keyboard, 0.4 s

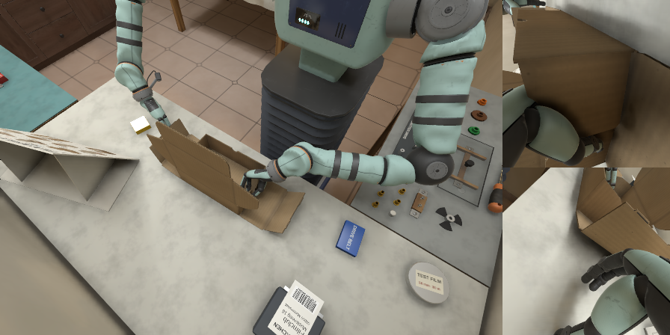R -325 663 555, 2 100 -1, 58 -2 -82, 58, tips 13 4 104, 18 74 105, 3 75 105. L -22 659 274, -34 74 -59, 86 -1 -51, 0, tips 11 -30 104, 17 -39 104, 4 -40 104. Base. Camera 684, -2 87 49, 100 2 0

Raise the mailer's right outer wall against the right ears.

R> f5
